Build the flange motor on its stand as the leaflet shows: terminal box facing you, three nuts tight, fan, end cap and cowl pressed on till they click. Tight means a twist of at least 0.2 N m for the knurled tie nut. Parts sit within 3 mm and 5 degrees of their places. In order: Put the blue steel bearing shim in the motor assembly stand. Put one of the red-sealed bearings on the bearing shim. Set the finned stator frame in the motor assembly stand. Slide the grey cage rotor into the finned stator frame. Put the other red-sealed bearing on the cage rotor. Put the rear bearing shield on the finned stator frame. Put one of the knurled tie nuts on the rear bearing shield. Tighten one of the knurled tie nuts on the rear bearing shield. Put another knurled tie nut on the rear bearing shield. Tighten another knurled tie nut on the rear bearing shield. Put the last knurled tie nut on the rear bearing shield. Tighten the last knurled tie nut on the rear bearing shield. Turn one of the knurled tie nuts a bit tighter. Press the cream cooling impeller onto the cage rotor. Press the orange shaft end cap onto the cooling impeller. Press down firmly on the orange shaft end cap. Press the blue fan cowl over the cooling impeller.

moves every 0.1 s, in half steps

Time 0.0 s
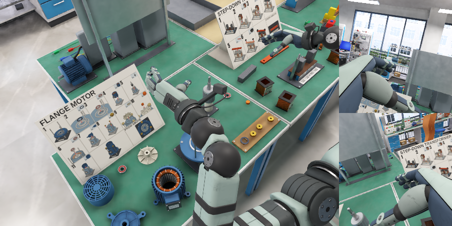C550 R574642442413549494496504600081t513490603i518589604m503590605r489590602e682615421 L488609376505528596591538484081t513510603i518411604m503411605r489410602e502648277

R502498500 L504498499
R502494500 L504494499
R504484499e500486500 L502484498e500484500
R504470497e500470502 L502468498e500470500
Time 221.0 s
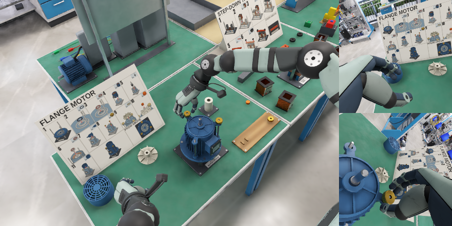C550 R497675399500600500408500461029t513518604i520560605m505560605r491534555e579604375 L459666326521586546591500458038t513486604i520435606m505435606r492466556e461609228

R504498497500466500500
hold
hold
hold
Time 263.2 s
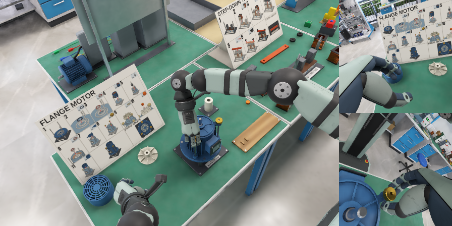C550 R501675371500600500512500401023t513522605i521560606m505557606r491534555e559612362 L459666325521586546591500458038t513486604i520435606m505435606r492466556e461609228

R507500503500582500500t500503499i499495499m500498499
R507498503500608502500t500506498i499493498m500496498r500500498
R504498501500614502500t501510497i498490498m500493498e599464557
R502498502500616500500t501511497i498490498m500493498r500500497
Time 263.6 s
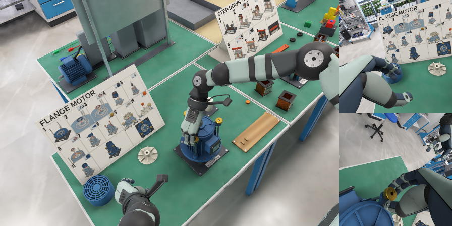C550 R501676371500600500441501419018t513526604i520558606m506555605r491534554e575602372 L460666326521586546591500458038t513486604i520435606m505435606r492466556e461609228

R502496502500614500500i498490498
R502496500500614502500t501511497r500500498
R502496500500612502500r500500498e540492512
R500496500500610502500r500500498
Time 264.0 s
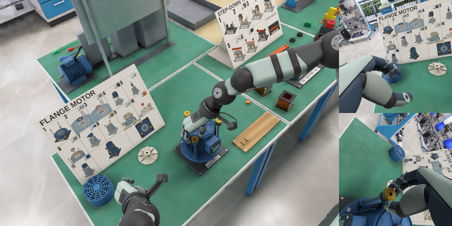C550 R502676371501600500402501479017t512525604i520557606m506552604r491534551e589599378 L460666326521586546591500458038t513486604i520435606m505435606r492466556e461609228

R500496498500610502500t502513496i499492498m500498500r500500498
R499496496500612502500
R497496494500610502500t505514496i499492498m499497499r500501498
R495496493502610502500t507512497
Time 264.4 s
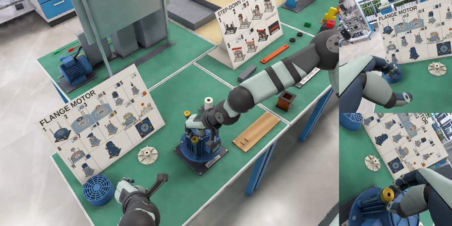C550 R502676372501600500417501556012t507527603i520553605m505550604r491534549e581595372 L460666326521586546591500458038t513486604i520435606m505435606r492466556e461609228

R495496491502604502500t507508498i500496499m500498499
R493496491500576502500t504502500i501500500m501501501r500499501
R493496491500542500500t503499500i500503500m501503501
R493496493500516500500t504498501m500503501
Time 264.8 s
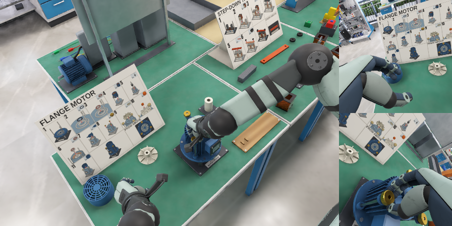C550 R502676372500600501461499592014t502524603i520553605m506550604r491534549e566594361 L460666326521586546591500458038t513486604i520435606m505435606r492466556e461609228

Rt505499500i500503500m500503500
Rt506501500i500503500m500503500
Rt507500500i500504500m500504500
Rt507500500m500504500
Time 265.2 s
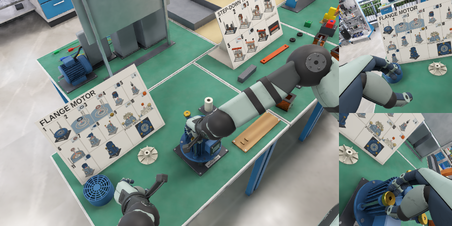C550 R502675371500600501461499592022t504520603i520557605m505554604r491533549e565594360 L460666325521586546591500458038t513486604i520435606m505435606r492466556e461609228

Rt507501500
Rt507502500
hold
Rt506504500
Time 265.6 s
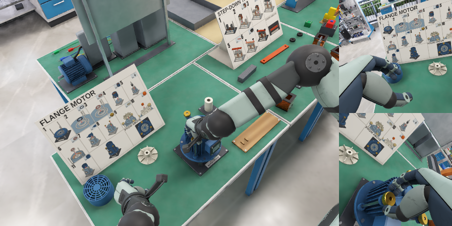C550 R502675371500600501461499592026t508518604i520558605m505556604r491533549e565594360 L460666325521586546591500458038t513486604i520435606m505435606r492466556e461609228

R502500500500468500500t505505500
R502500500500424498500
R505500503498398498500t503506499
R505500503498390498500t501507499
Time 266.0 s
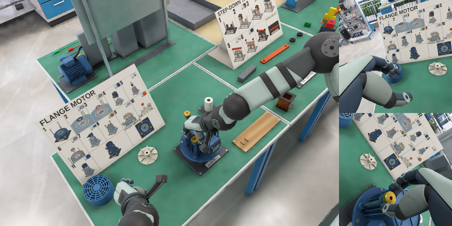C550 R501675371501600500419501559025t513519604i520558605m505556604r491533549e577593368 L460666325521586546591500458038t513486604i520435606m505435606r492466556e461609228

R505500503500388500500t498507498
R502498502500386502500e558532542
R500498500500384502500t497506499
R500498500500386500500t497504499
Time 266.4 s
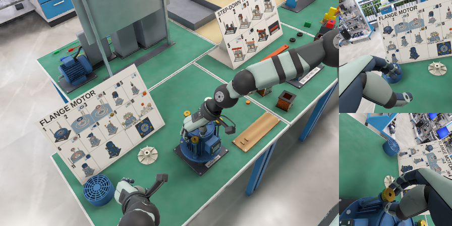C550 R502675371501600501402501482020t510524603i520558605m505556604r491533549e589598377 L460666326521586546591500458038t513486604i520435606m505435606r492466556e461609228

R500498500500386500500t497503500
R502500498498386500500t498501500
R502500498498388500500t499498500
R504498497500388500500t500497500
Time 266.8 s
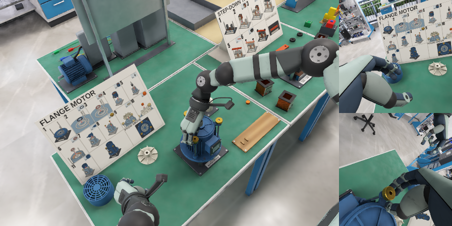C550 R501675371500600500446500416020t508525603i520560605m505556604r491533549e579601374 L459666326521586546591500458038t513486604i520435606m505435606r492466556e461609228

R506498497500388500500t500497500i500499500
R506498497500390500500t505497502i500501501m500502502r500500504
R508496497500414498500t505502501m500503501r500500506
R508494497502452498500t504503501m500502501
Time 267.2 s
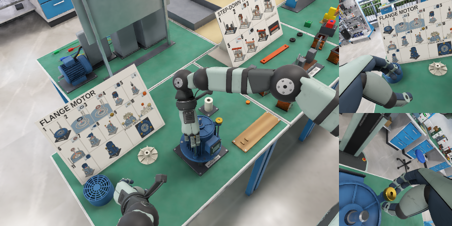C550 R501675371500600500512500401024t512523604i520561606m505558605r491533554e561611363 L459666325521586546591500458038t513486604i520435606m505435606r492466556e461609228

R508496497500512500500t502501500i500497499m500499500
R508498499500570502500t501504499i500495499m500496499r500501500
R506498501500602502500t501510497i500492498m500493498r500500497
R504498499500610500500t501512497i499492499m500492498e592464554
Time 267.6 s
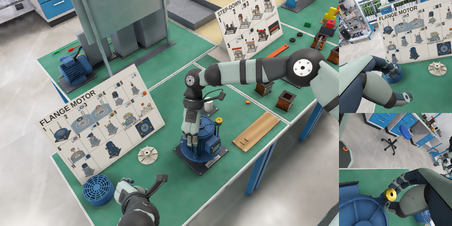C550 R502675371500600501463501407019t512526604i520558605m506556605r491534553e570604369 L460666326521586546591500458038t513486604i520435606m505435606r492466556e461609228

R502498500498612500500i499493498r500500498
R502496500500612500500t502512497r500500498
R502496500500612502500r500500498
R502496500500612502500t502513496i499494499r500500498
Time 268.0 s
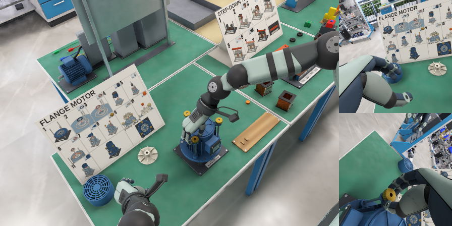C550 R502675371501600501411501454018t512525604i520557605m506555605r491534551e587599377 L460666326521586546591500458038t513486604i520435606m505435606r492466556e461609228

R500496500500612502500
R500496500500610502500r500501498e488484488
R498498498500610502500
R498498498500612502500
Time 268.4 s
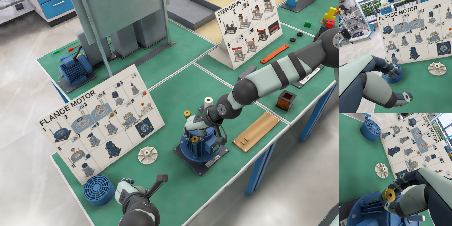C550 R502675371501600500409501541018t512525604i520556605m506554605r491535549e586596375 L460666326521586546591500458038t513486604i520435606m505435606r492466556e461609228

R496496501502612502500t503513496r500501498
R496496501502610502500t503512497i499496499m499496499
R496496501502586502500t502506499i500499500m500499500r500500499
R496496501502550500500t500501500i500501500m500501500r500499501
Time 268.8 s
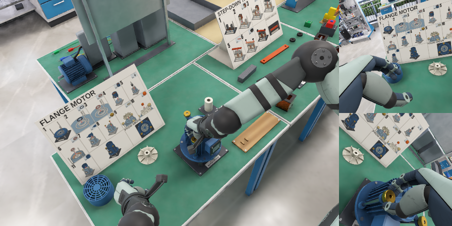C550 R502675371500600501455499589019t510522605i520555605m505554605r491535547e568593362 L459666325521586546591500458038t513486604i520435606m505435606r492466556e461609228

R498498502500492500500t501501500i500502500e501488494
R500500502498434500500t502501499m500502500
R505500503500400500500i500502500
R505500503500388500500t502501499i500503500m500503500
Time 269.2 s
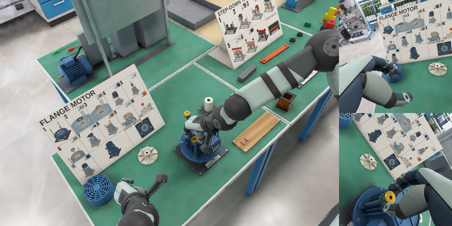C550 R502675370500600500425500567023t512520604i520557605m505555605r491534548e577591367 L459666325521586546591500458038t513486604i520435606m505435606r492466556e461609228

R503498504500388500500i500502500
R500498502500386500500t500501500i500501500e557532544
R500500500500386500500
R502500500500386500500
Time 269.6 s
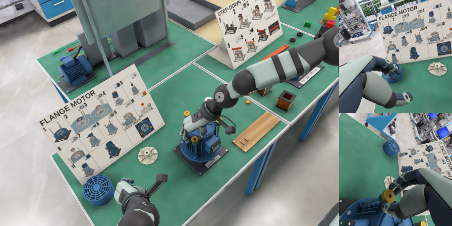C550 R502675371501600501402501482025t512521604i520559605m505558605r491534548e589595376 L460666326521586546591500458038t513486604i520435606m505435606r492466556e461609228

R502500500500386500500
R502498500500388500500
R502498500500388500500t500499500m500501500r500500503
R502498500500388500500r500499505
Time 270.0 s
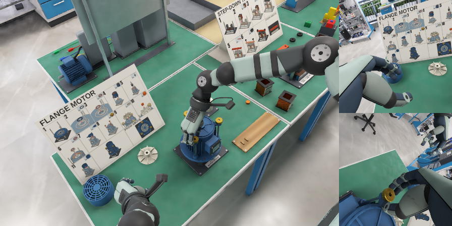C550 R501675371500600501446501416025t512521604i520559605m505558605r491534550e579600373 L460666326521586546591500458038t513486604i520435606m505435606r492466556e461609228

R504500497500388500500
R506500497500390498500t501500500i500501500r500500504
R506498497500414498500t501504500m500496500
R506498497500450498500
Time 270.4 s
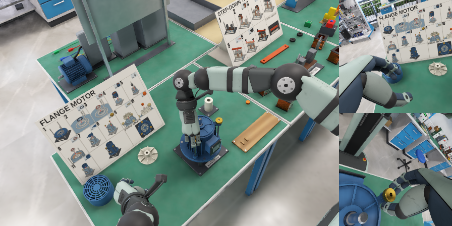C550 R501675371500600501512501401024t513522604i520560605m505557605r491534555e561610363 L459666325521586546591500458038t513486604i520435606m505435606r492466556e461609228

R506498499500480500500t500504500m500496500r500500501
R506498499500494500500t500501500i500499500m500500499
Rt500505499i500497500m500498499r500500499
Rt500504499r500500497
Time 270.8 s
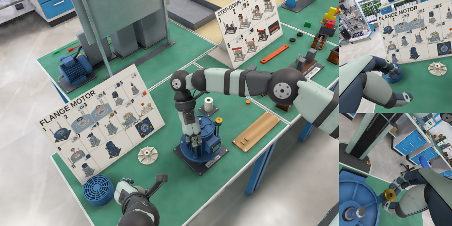C550 R501675371500600501518500402020t513525604i520559605m505556605r491534555e559612362 L460666326521586546591500458038t513486604i520435606m505435606r492466556e461609228

R504500499500502500500i500497500
R504500499500534500500t501505499i500497499m500496499r500500498
R506500501500578502500t501506498i499496499m500495499r500500498
R506498501500604502500t501508498i499496499r500500498
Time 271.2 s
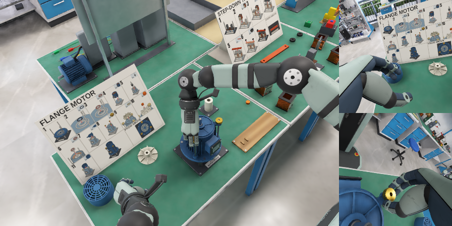C550 R501675371500600501482501402019t512526604i520558605m505555605r491534552e565607366 L459666325521586546591500458038t513486604i520435606m505435606r492466556e461609228

R506498501498610502500t502509497i499495499m500495498r500500498e592460552
R504498499498612502500t502510497i499494499m500494498r500500498
R504498499500612500500t502511497r500501498
R502496498500612500500r500501498e566486525
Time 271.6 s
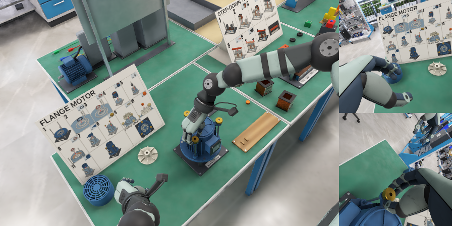C550 R502675371501600501416501446018t512526604i520558605m506554605r491534549e583599375 L460666326521586546591500458038t513486604i520435606m505435606r492466556e461609228

R502496498500610502500t502512497i499493498m499494498r500501498
R502496498500610502500
R500496498500610502500
R498498498500610502500
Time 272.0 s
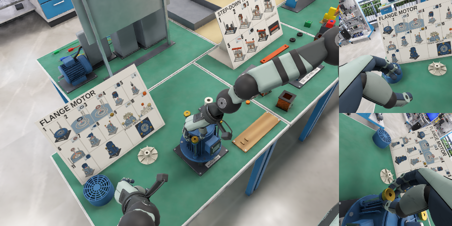C550 R502675371501600500401501513017t512525604i520557605m505553604r491535548e588595375 L460666326521586546591500458038t513486604i520435606m505435606r492466556e461609228

R498498498500610502500t503513496i499495499m500497499r500501499
R496496499500610502500
R496496499502610502500t503512496
R496496499502586502500t502506499i500498500m500499500
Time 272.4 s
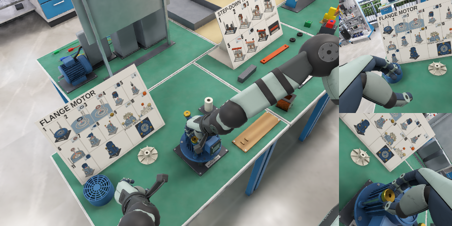C550 R503675371500600500447500585017t510524604i519556605m505552604r491536547e572591363 L460666325521586546591500458038t513486604i520435606m505435606r492466556e461609228

R498496498502552500500t501501500i500501500m500501500r500499501
R498496498500492500500t502501500i500502500e505504507
R500498500500432500500t502501500m500501500e560500550
R504498501500400500500t502501500i500502500m500501500
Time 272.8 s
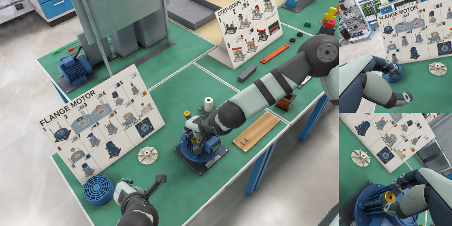C550 R502675370500600501432500573022t511521605i519557605m504554605r491535548e572591364 L459666325521586546591500458038t513486604i520435606m505435606r492466556e461609228

R504498501500390500500t501500500i500503500m500502500
R502500500500388498500t501500499i500502500
R500500500500388500500i501500500e557534546
R500500500498386500500t500499500i500499500m500502500r500500502
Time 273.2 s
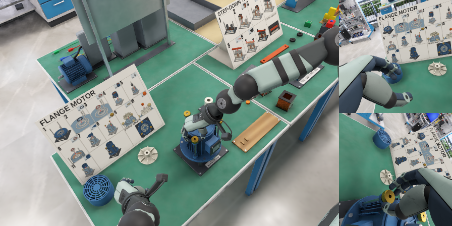C550 R502675370500600501400500502024t512521604i520559605m504556605r491535548e588595375 L460666326521586546591500458038t513486604i520435606m505435606r492466556e461609228

R502500502498386500500t500499500i500498500
R502500500500386500500
R502498498500388500500i500500501m500501500r500499503
R504498497500388500500r500499503
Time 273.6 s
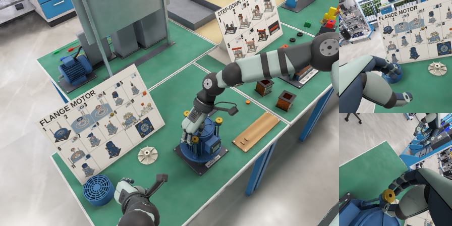C550 R502675371500600501424501436025t512520604i520558605m504558605r491535550e583599375 L460666326521586546591500458038t513486604i520435606m505435606r492466556e461609228

R504498499500388500500
R504500497500388500500i500500499
R504500497500390498500t501500500i500498499m501500500r500500504
R504498497500416498500t501504500m501497500
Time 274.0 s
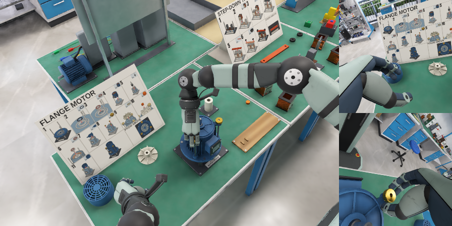C550 R502675371500600500503500400026t512520604i520558605m505558605r491534554e564607366 L459666325521586546591500458038t513486604i520435606m505435606r492466556e461609228

R504498497500452500500i500501500m501496500
R506498499500512500500t500504500m500496500
R508498501500570500500t500501500i500499500m499500500
R508498503500602500500t501505498i500496499m500499499r500500498
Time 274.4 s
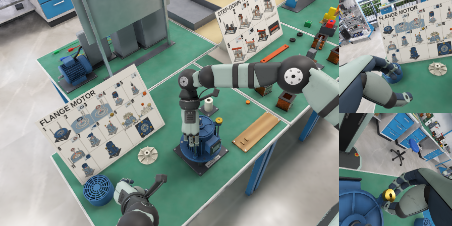C550 R501675371500600501492501400022t512523604i520559605m505555605r491534556e565606366 L459666325521586546591500458038t513486604i520435606m505435606r492466556e461609228

R506498501500612500500t501510497i499494499m500496498e594464553
R504498499500614502500t501512497i499494499m500493498r500500497
R502496500500612502500
R502496500498610502500i499494499m500493498r500500498
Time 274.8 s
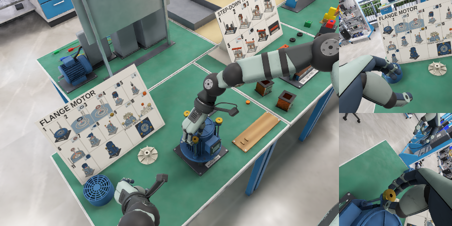C550 R502675370501600501416501445018t512525604i520557605m505555605r491534553e584600376 L460666326521586546591500458038t513486604i520435606m505435606r492466556e461609228

R500498500500612502500t502512497i499493499m500493498r500500498
R500498500500612502500r500500498
R500496500500610502500r500500498
R500498500500610500500e456480472
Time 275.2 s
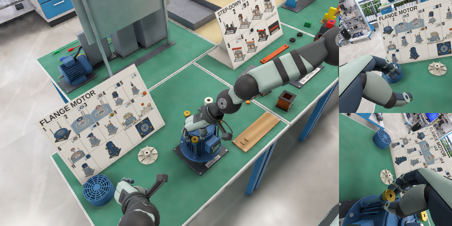C550 R502675370501600500403501522018t513524604i520556605m505555605r491534550e589595375 L460666325521586546591500458038t513486604i520435606m505435606r492466556e461609228

R500498500500612500500t501513496i499495498r500501498
R500498500500612502500
R500498500502610502500t501512497m500495498r500500498
R500496500502586502500t501506499i500498500m500498499r500499500
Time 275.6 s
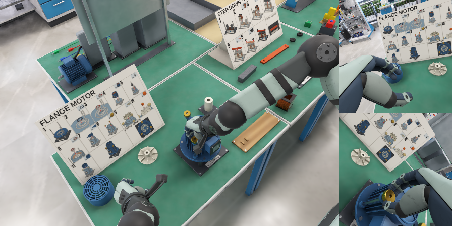C550 R502675370500600500447500585018t511524604i520555605m505554605r491535548e572592364 L459666325521586546591500458038t513486604i520435606m505435606r492466556e461609228

R500496500502552502500t501500500i500500501m500501500r500499501
R500498502500524500500i500501501
R502498502t502500500i500502500m500501500
Rm500501500
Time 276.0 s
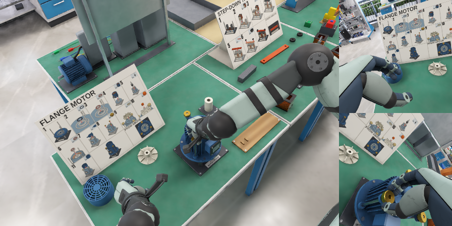C550 R502675371500600501461499592022t511521605i520556605m505555605r491534550e565593358 L460666326521586546591500458038t513486604i520435606m505435606r492466556e461609228

Rt502500500i500503500m500503500
Rt502499499
hold
R502500500
R502500500
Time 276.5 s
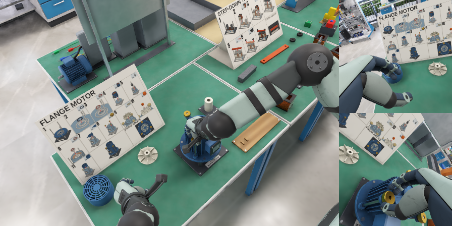C550 R502675371500600501461499592026t513519604i520559606m505558605r491534550e565593358 L459666325521586546591500458038t513486604i520435606m505435606r492466556e461609228

R502500500
Rt500501500
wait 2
R504500499500454500500t499501501
R504500501500410500500e582498569
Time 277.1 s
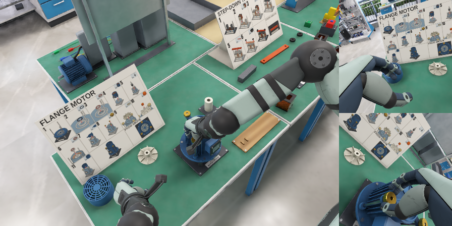C550 R501675370501600501442500582026t513520604i520559606m505558605r491534550e568592361 L459666325521586546591500458038t513486604i520435606m505435606r492466556e461609228

R507498503498392500500m500501500r500500502
R507498503498390500500
R502498502500388502500t500501499
R500498498500388502500t500500499e552532539
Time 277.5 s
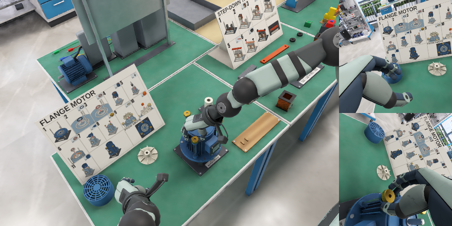C550 R502675371501600501401501516026t512521605i520559606m505559605r491534551e586594374 L460666326521586546591500458038t513486604i520435606m505435606r492466556e461609228

R500498498500386502500r500500502
R500498500500386500500t500499500
R502498502500388500500
R502498500498390500500r500500501
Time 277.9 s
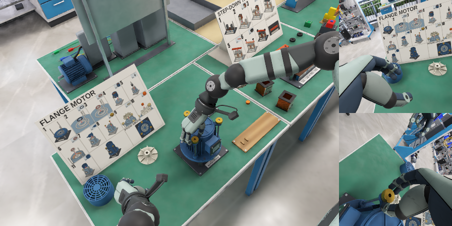C550 R501675371501600501415501447027t512520604i520559606m505559605r491534553e586599376 L460666326521586546591500458038t513486604i520435606m505435606r492466556e461609228

R504498497498388500500r500500502
R504498497500388500500
R504498497500390500500
R503498495500394498500t500501500i500497500m500498500r500500501
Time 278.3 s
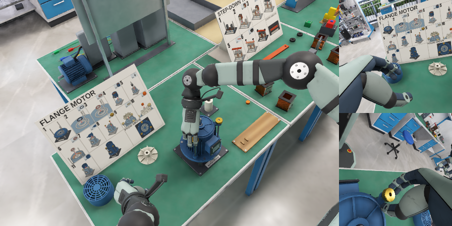C550 R501675371500600500480500402027t512519604i520559606m505559605r491534555e568605368 L459666326521586546591500458038t513486604i520435606m505435606r492466556e461609228

R505498495500424498500t500505500i500498500m500495500
R508498497
R510500503500530500500t500504500m500496500
R508500503500582502500i500497499m500499499
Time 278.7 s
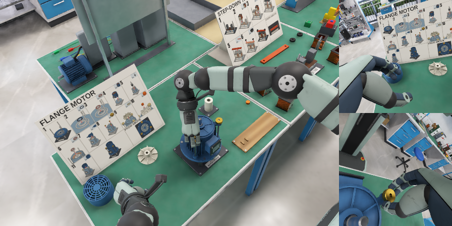C550 R501675370500600500505500400021t512523604i520558606m505555605r491534556e562609364 L459666325521586546591500458038t513486604i520435606m505435606r492466556e461609228

R506498501500608502500t501506499i499494499m500497499r500500498
R506498501500614500500t502511497i499492498m500494497e597470555
R504496501500614500500t502512496m500493497r500500497
R502496502500614500500t502513496i499492498m499492497
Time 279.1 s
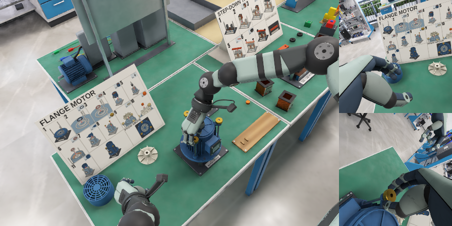C550 R502675370501600501433501426018t512525604i520556605m506555605r491534553e581601375 L460666326521586546591500458038t513486604i520435606m505435606r492466556e461609228

R502496500500614502500r500500498
R502496500500612502500r500500498
R502496500500610502500t502513496m500494498r500500498
R502496500500610502500
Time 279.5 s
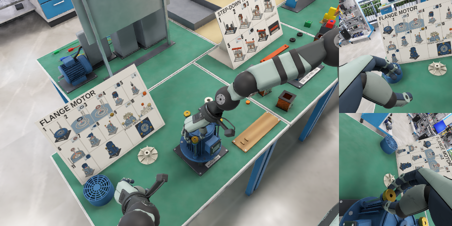C550 R502675370501600500400501509018t512524604i520556605m505554605r491534551e590597377 L460666326521586546591500458038t513486604i520435606m505435606r492466556e461609228

R502496500500612502500r500500498e449478467
R500496500500612502500
R500496500500610502500
R500494500500604502500t501511498i499495499m500496499r500501499
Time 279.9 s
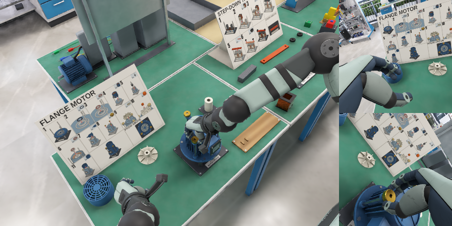C550 R502675370500600500437500577018t512523604i520555605m505553605r491534549e576593367 L460666325521586546591500458038t513486604i520435606m505435606r492466556e461609228

R500496500500576502500t501504499i500499500m500499500r500501500
R500496500t501501500i500501500m500501500r500500501e463498465
R502496502500474500500t502501500i500502500e519484505
R502498502500420498500t502501500i500502500m500501500
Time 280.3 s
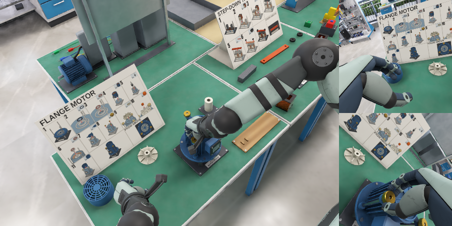C550 R502675370500600501443499582022t512521605i520556605m505554605r492534550e569591361 L459666325521586546591500458038t513486604i520435606m505435606r492466556e461609228

R504498501500394498500t501501499i500502500m500501499
R504500501500388500500t500499499i500503500m500503500
R502500502498388500500
R502500500498388500500e551536543
